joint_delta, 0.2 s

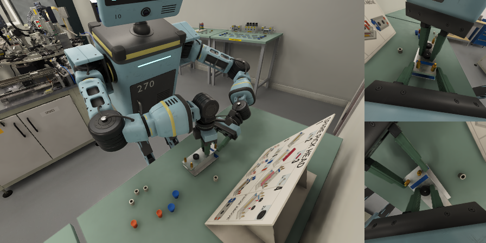R joints 97 16 -86 92 -103 91 10, 475 -28 910, 0 0 -100, 91 -42 0, 24. L joints 79 41 -83 95 -48 33 -78, 474 21 898, 2 -93 -38, -100 -2 -1, 54. Torso joints 454. Base. Camera 815 -382 1424, -64 48 -60, 64 76 -9

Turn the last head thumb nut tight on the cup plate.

R483500520505480515794476 L499500500500500498501490 B500500500
